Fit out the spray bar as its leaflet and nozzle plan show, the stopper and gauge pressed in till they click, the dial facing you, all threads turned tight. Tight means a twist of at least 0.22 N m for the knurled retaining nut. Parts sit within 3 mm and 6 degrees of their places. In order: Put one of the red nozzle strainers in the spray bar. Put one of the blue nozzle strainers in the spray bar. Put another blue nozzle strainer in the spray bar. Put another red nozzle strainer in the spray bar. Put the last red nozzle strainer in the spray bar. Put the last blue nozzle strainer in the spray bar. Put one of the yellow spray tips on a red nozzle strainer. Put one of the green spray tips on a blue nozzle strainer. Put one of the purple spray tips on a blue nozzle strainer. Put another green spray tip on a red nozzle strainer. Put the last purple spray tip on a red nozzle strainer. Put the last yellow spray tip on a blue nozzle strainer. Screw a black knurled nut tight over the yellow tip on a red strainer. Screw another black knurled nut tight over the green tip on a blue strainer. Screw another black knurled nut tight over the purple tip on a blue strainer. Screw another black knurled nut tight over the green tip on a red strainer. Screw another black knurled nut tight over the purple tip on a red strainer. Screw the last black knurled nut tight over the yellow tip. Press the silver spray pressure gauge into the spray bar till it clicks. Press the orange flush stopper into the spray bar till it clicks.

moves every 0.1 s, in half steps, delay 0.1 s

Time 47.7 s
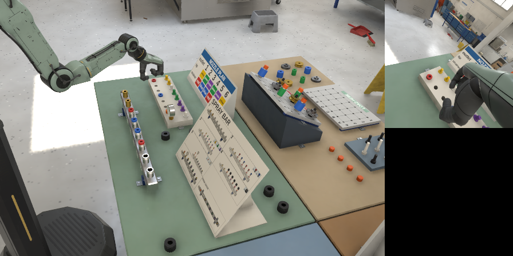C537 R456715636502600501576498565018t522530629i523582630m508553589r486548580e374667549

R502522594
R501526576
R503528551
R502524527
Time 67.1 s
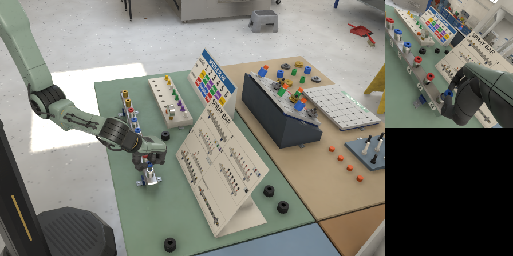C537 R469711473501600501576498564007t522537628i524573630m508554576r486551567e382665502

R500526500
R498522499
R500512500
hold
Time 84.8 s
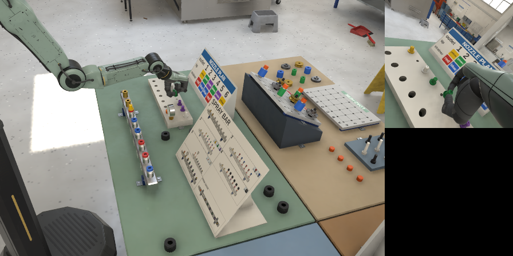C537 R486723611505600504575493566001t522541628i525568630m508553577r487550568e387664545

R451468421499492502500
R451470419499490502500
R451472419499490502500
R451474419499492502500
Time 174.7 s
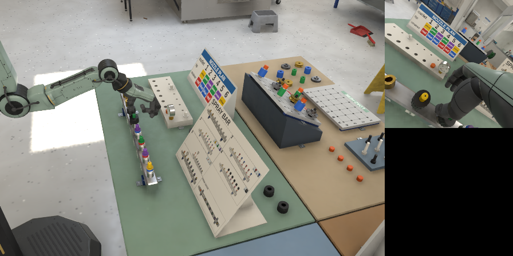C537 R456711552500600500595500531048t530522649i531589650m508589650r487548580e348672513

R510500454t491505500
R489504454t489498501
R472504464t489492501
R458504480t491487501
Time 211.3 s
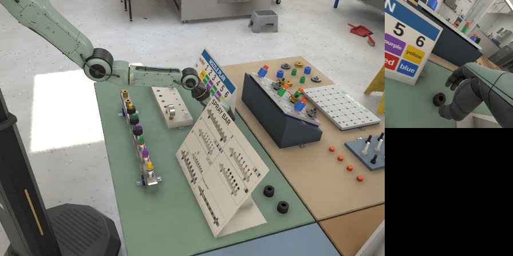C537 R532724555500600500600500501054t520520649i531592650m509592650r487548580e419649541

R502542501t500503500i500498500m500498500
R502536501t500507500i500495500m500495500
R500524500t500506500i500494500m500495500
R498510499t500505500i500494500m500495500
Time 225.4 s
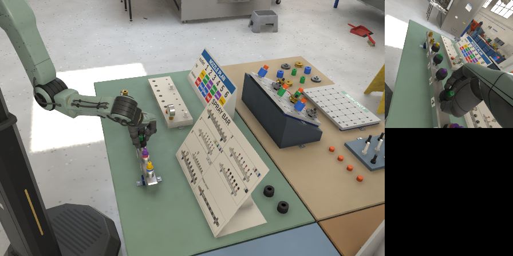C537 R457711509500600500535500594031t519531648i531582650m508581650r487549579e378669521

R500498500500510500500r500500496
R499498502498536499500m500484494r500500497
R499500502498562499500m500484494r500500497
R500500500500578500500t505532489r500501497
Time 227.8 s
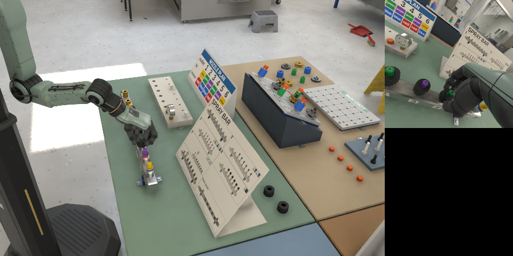C537 R457711509500600500600500502027t514533648i532579650m507579649r487551567e349672537

R501500498500546500500t520534487m500485494
R501500498500530500500
hold
hold
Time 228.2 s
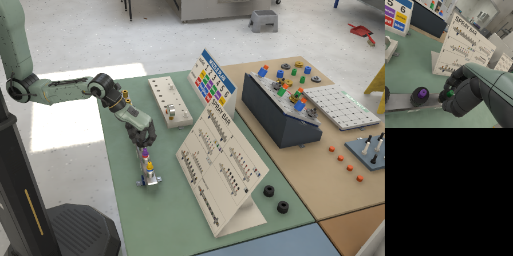C537 R457711509500600500597500475027t515533648i532579649m508580649r487551567e346672537

R501498498t514526492i497488497m499488496
Rt506509498i499496499m500496499
Rt500499500i500501500m500500499
R499496497m500501500
R499496497500504500500t501500500i499501500
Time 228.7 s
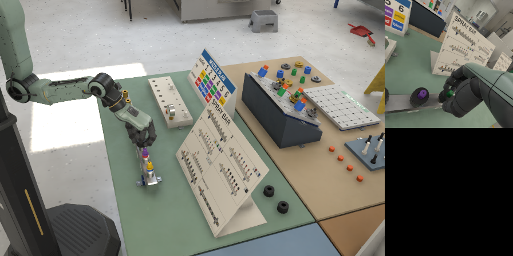C537 R457711509500600500597500474029t514532648i533580650m508581650r487551567e346672537

Rt501500500i499500500m500501500
Rt501498500i500502500m500503500
Rt502494500i499506500m500506500r500499504
Rt503494500i499507500m500504500r500497507
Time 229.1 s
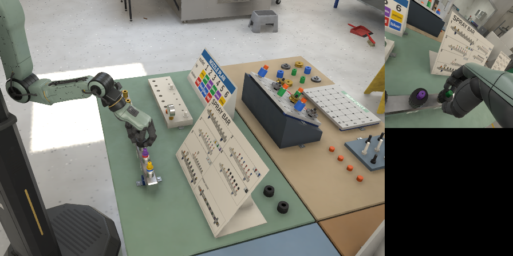C537 R457710509500600500596500473033t515530648i532582650m508582650r487551567e346672537

Rt503499500i499501500m500499500r500498509
R500492500t502499500i499502500m500501500r500499507
R500480500t501496500i499504500m500505500r500500505
R501464503t501494500i500506500m500508500
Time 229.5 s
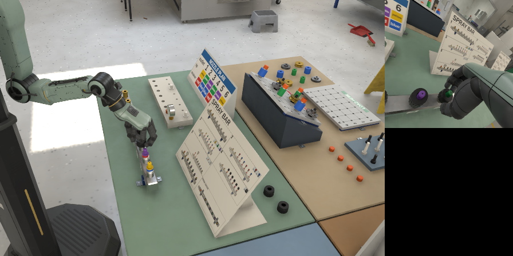C537 R457710509500600500596500473041t518526648i531587650m508585650r487549576e346672537

R503450508500502500500i500504500r500500502
R510448528499508502500
R518454551500514504500
R524462568500518504500
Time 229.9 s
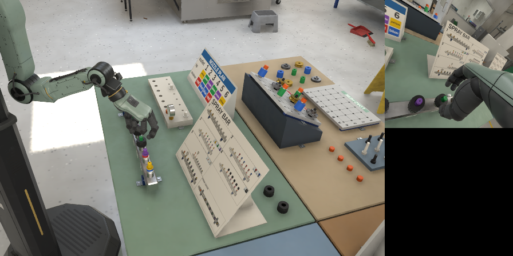C537 R458700512500600500595500470053t519520648i531593650m508593650r487549580e349672536

R528470579500520504500
R528474579501520503500
R525478571503518503500
R519486553503514503500
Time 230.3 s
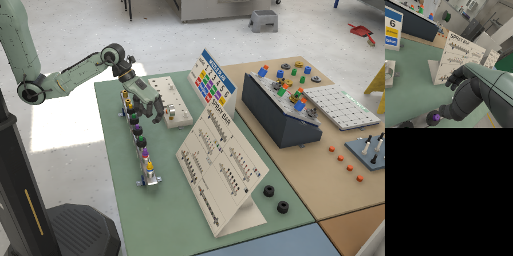C537 R463693528498600500590502456053t519520648i531593650m508593650r487549580e358672535

R513490536501508503500
R507494520502504501500
R501498507
hold
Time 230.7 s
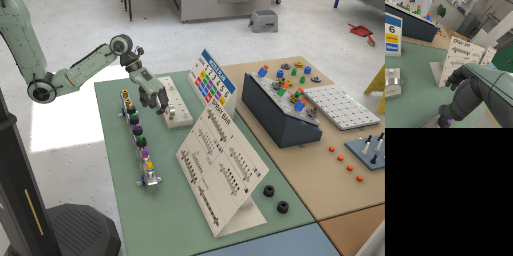C537 R466690537496600501586504449053t519520648i531593650m508593650r487549580e365672536

hold
hold
B500500497
B500500490
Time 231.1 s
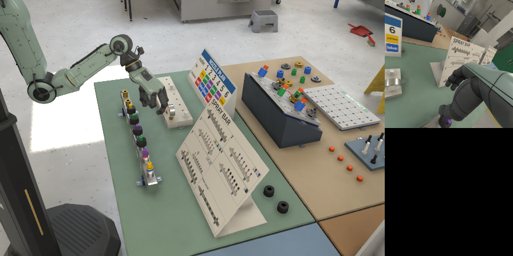C537 R466690537496600501586504449053t519520648i531593650m508593650r487549580e365672536

B501500481
B501500472
R501500498 B501500463
B501500456
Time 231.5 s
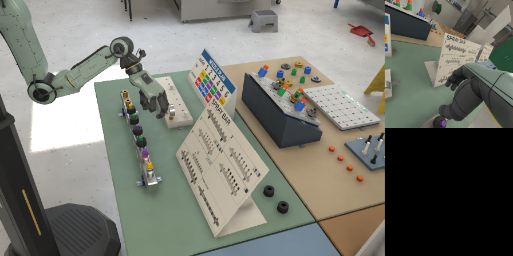C537 R467690529496600502582504443053t519520648i531593650m508593650r487549580e366672535

B501500450
B501500444
B501500440
R501500498 B502500438
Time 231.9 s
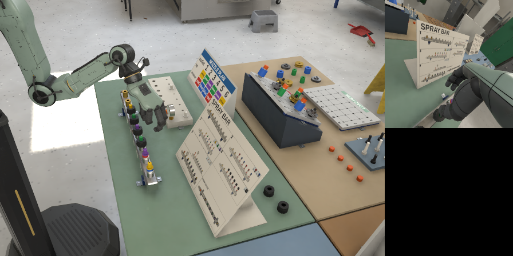C537 R467690508497600502572504431053t519520648i531593650m508593650r487549580e368672531

B502500436
R500500500 B502500434
B502500436
B502500439
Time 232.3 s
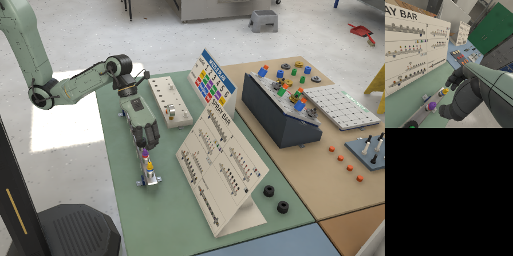C537 R464690484497600503557504418053t519520648i531593650m508593650r487549580e371672526

B502500442
B502500446
B501500452
B501500459
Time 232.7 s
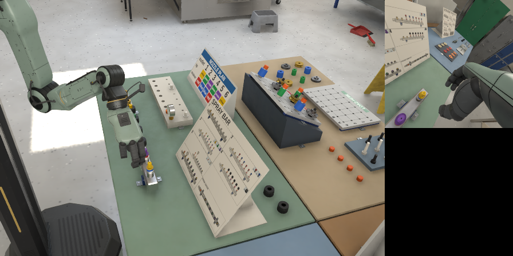C537 R456690464498600504542504409053t519520648i531593650m508593650r487549580e372672521

B501500467
R501500503 B501500475
B501500484
R501500503 B501500493
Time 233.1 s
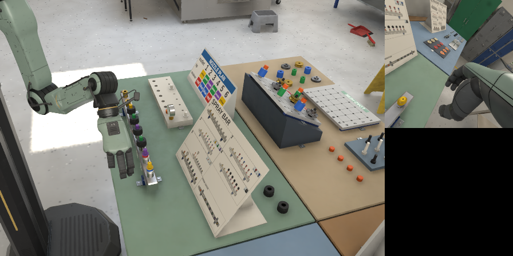C537 R451690454498600504534504406053t519520648i531593650m508593650r487549580e372672518

B505500497
B513500497
B523500493
R506502502499500502500 B532500487
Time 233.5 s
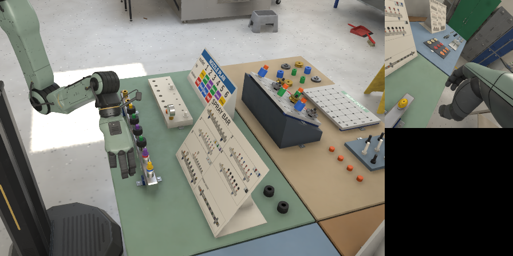C537 R453690455498600504533504406053t519520648i531593650m508593650r487549580e375672519

R508502501 B540499483
B547499481
B553499481
B557498481
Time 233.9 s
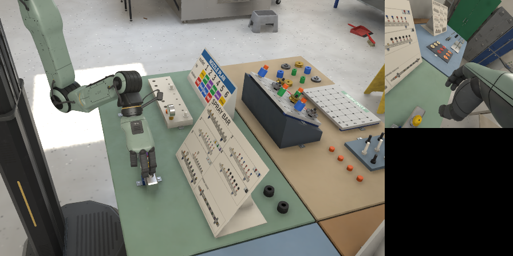C537 R470690456498600504530504405053t519520648i531593650m508593650r487549580e391672522

B558498480
B558498482
B557498484
B553498485
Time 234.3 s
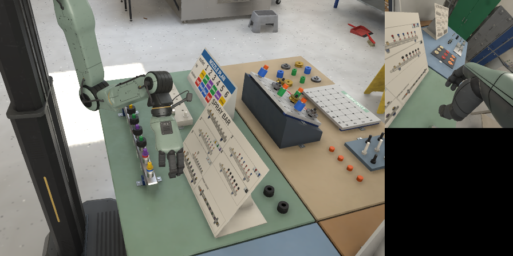C537 R492690456498600504526504403053t519520648i531593650m508593650r487549580e416672526

B547498487
B540498490
B532498494
B523499497
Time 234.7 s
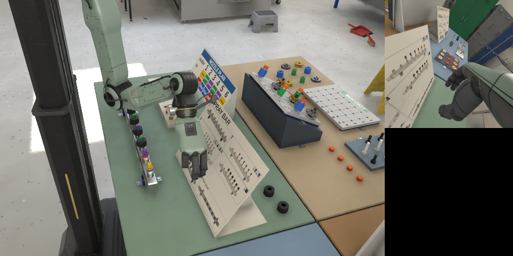C537 R509691455498600504522504402053t519520648i531593650m508593650r487549580e437672528

B513499500
hold
hold
hold
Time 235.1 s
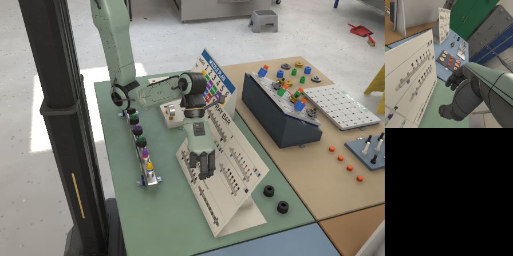C537 R513690455498600504521504402053t519520648i531593650m508593650r487549580e443672529

hold
hold
R513492495 B500500500
R524480488502502501500
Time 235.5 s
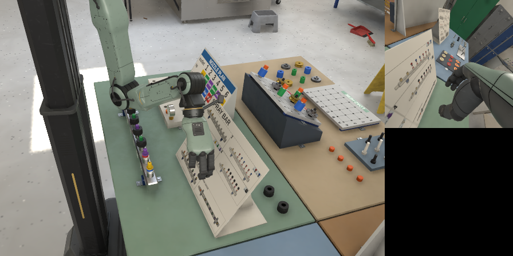C537 R513690455498600504521504402053t519520648i531593650m508593650r487549580e443672529

R539466479502504501500
R555454471501506503500
R570446466503506503500
R577442465503506503500
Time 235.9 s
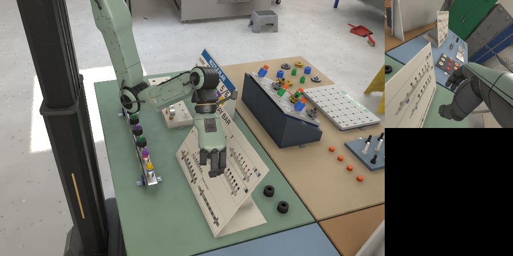C537 R523682450497600505518506402053t519520648i531593650m508593650r487549580e454670521

R576440464501506503500
R577442467502508501500
R578444468502508501500
R583448467501508503500
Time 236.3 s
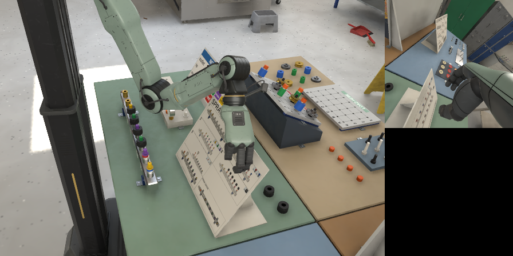C537 R540669443495600508512508401053t519520648i531593650m508593650r487549580e474660509

R588458472502508501500
R592468478502510501500
R593488489502512501500
R592508502502514501500
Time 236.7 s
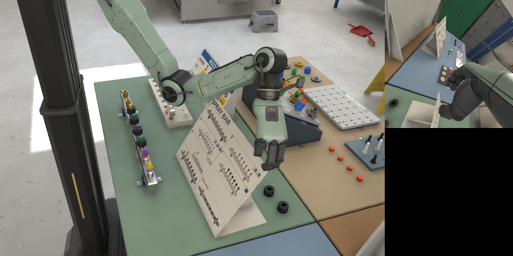C537 R560661437494599510505510401053t519520648i531593650m508593650r487549580e492646500

R581534519500514500500
R570556534500516500500
R553574544501516498500
R536580550502516496500
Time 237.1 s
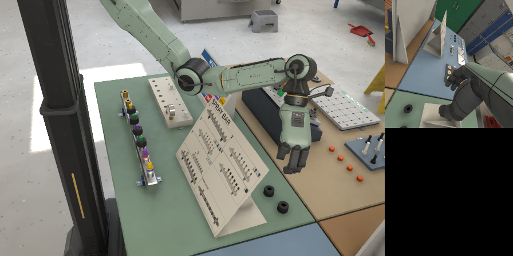C537 R577670442493599513492512401053t519520648i531593650m508593650r487549580e504636501

R517588553502514496500
R506590552503514499500
R498588551503514499500
R496586552501514498500
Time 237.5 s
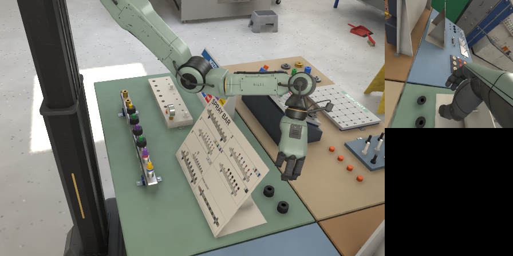C537 R581689453495599515481514403053t519520648i531593650m508593650r487549580e506637506

R492590551503512499500
R490588550503512499500
R490586546503512499500
R490580539503510499500
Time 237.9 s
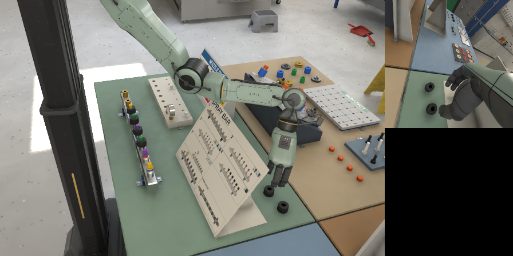C537 R579708464497599517472515405053t519520648i531593650m508593650r487549580e503642512

R493566527500506500500
R496548516500504500500
R497528507
R499514502
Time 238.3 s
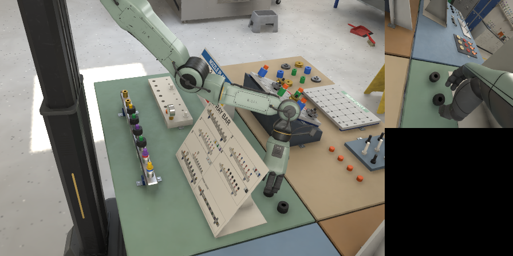C537 R578721470498598518468516407053t519520648i531593650m508593650r487549580e504642514

R500506500
hold
hold
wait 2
R498510504
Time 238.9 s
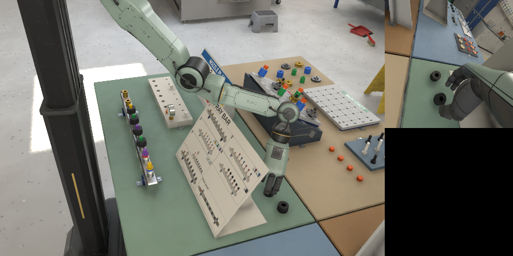C537 R578723470498598518468516407053t519520648i531593650m508593650r487549580e504642514

R497522507
R500532506
R501536503
R500534500
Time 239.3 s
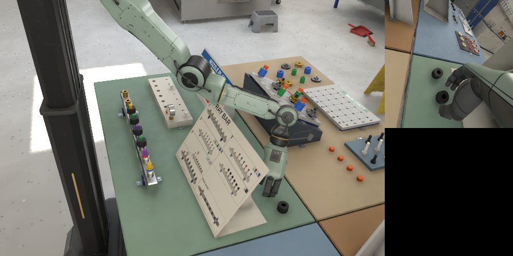C537 R577728471498598518468516407053t519520648i531593650m508593650r487549580e505641514

R500526500t500503500i500498500m500499500
R500516500t500506500i500495500m500495500
R497510501i500495500
Rt500504500i500495500m500495500
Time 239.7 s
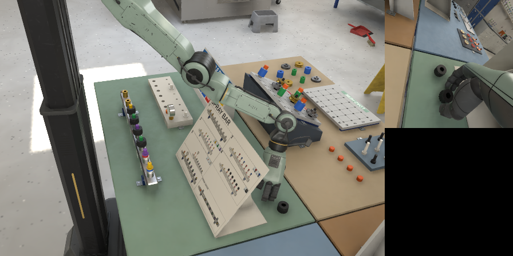C537 R577734471498598518468516407046t519524648i531589650m508590650r487549580e509637513

R500500500t500503500i500495500m500495500
Rt500503500i500495500m500495500
Rt500503500i500495500m500495500
Rt500503500i500495500m500495500
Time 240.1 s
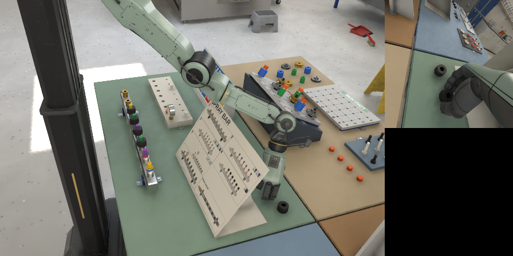C537 R577734471498598518468516407036t520528649i531583650m508584650r487549580e509636513

Rt500504500i500495500m500495500
Rt500499500i500499500m500495500
Rt500505499i500497499m500498499
Rt501517496i499491497m500494497r500500497
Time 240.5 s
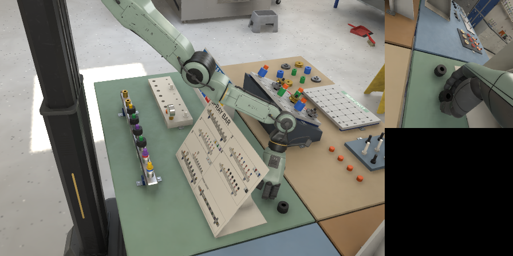C537 R577734471498598518468516407033t519528649i531580650m508579650r487549580e509636513

Rt502525494i498489497m500492497r500500496
Rt502523494m500491497
Ri498488497m500490497r500500497
Rt502522494r500500497
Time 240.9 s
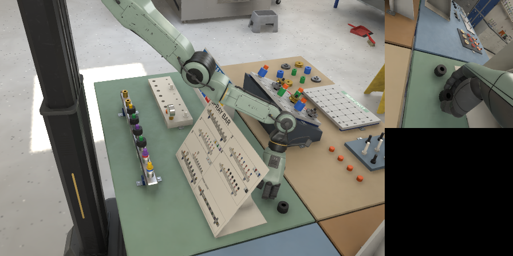C537 R577734471498598518468516407029t520531648i531579650m508579650r487549576e509636513

Rm500489496r500500497
Rt502523494r500501497
R500498500r500501497
R500490500
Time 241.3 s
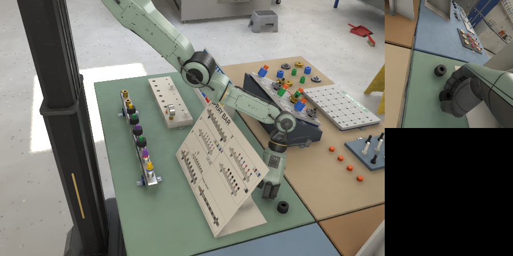C537 R577734471498598518468516407029t520531649i531579650m508579650r487549572e509636513

R502476501500498500500r500501497
R513456501501490503500
R522440500501480507500t502524493i498486496m499488495r500501498
R530438500502470510500t503526492r500501498
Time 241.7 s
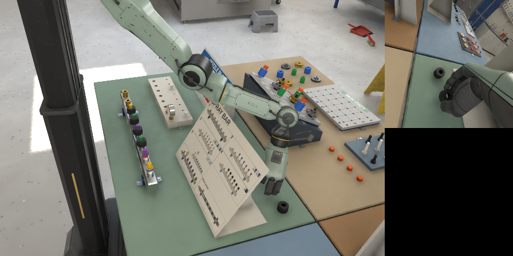C537 R578728471497598518470516406029t520531649i531579650m508579650r487550569e507639514

R534446501502466512500t503528492i498485496m500487495
R532452502502466510500t503529491
R526454504501466507500i498484495m500486494
R518454508500464504500
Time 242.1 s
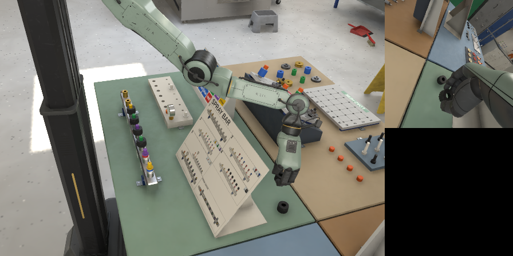C537 R585715471484597517496516401029t520531649i531579650m508579650r487551567e510636514

R514454508500464504500t503530490
R510456508501464503500
R507458509500464500500
R505458509500464500500
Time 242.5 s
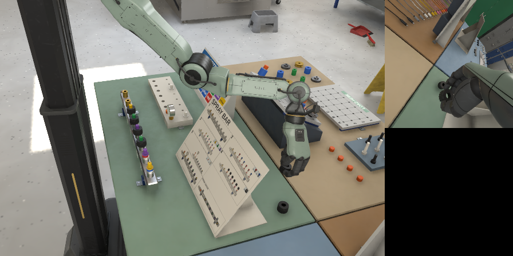C537 R588704473478597511523517404028t520531648i531579650m508579650r487551567e507639516

R502456510502464501500
R501456509502464501500
R500458511503464499500
R502456510501464498500
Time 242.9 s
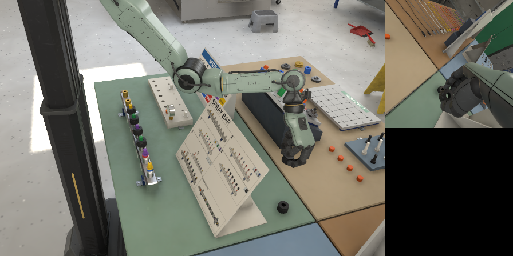C537 R588695475476597505549517414028t520531648i531579650m508579650r487551567e502645518

R500458511501464498500
R500458511503464499500
R498458510503464499500
R498456510503466499500
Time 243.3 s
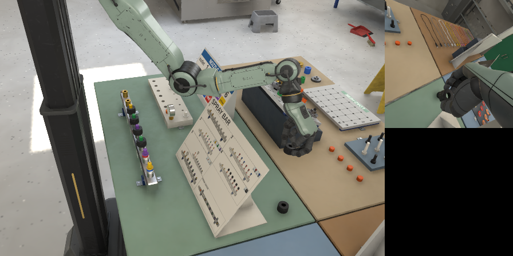C537 R589685477476597499571517432028t520531648i531579650m508579650r487551567e498648518

R498456510504466502500
R498456510504464502500
R498456510503464499500
R498458510503464499500
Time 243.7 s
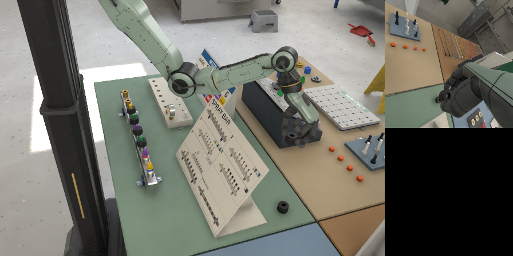C537 R588675479477597494587517454028t520531648i531579650m508579650r487551567e498648516

R498458510504464500500
R498456510504464500500
R496456509504466502500
R498458510504466502500
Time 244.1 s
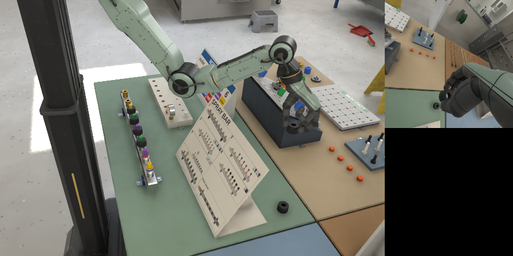C537 R588666481480598490597517480028t520531648i531579650m508579650r487551567e498647513

R498458510504464500500
R496458509504466500500
R497462507502470501500
R500472506502478501500
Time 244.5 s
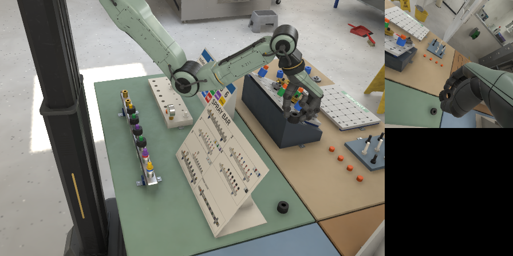C537 R587657483484598487598517507028t520531648i531579650m508579650r487551567e501643510

R498484506502486501500
R499492502502494501500
R500496500502498501500
hold
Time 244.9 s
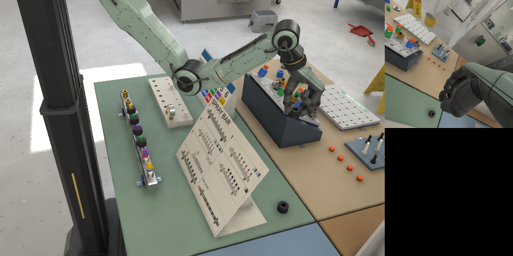C537 R587653484484598486597518516028t520531648i531579650m508579650r487551567e502641508

hold
B498500500
B492500500
B484500500
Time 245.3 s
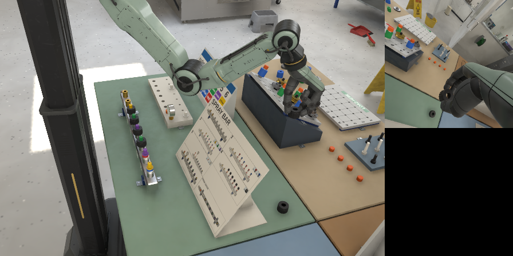C537 R587654484484598486597518516028t520531648i531579650m508579650r487551567e502641508

B476500500
B468500500
B461500499
Rt504530490i497484495m499485494 B455500499
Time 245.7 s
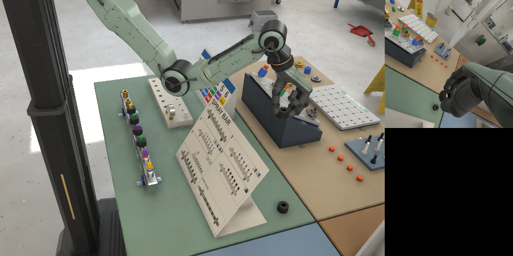C537 R575654482484598486597518516028t520531648i531579650m508579650r487551567e492641507

B450500499
B445500500
B442500500
B440500500
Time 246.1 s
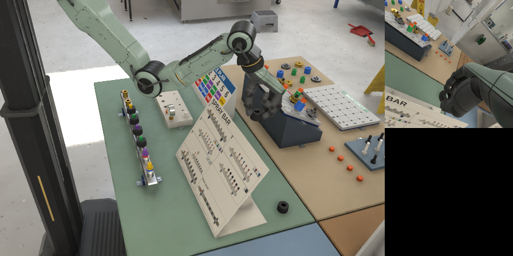C537 R552654479484598487597518516028t520531648i531579650m507579650r487551567e471641504

B439500500
B438500500
B440500499
B443500499
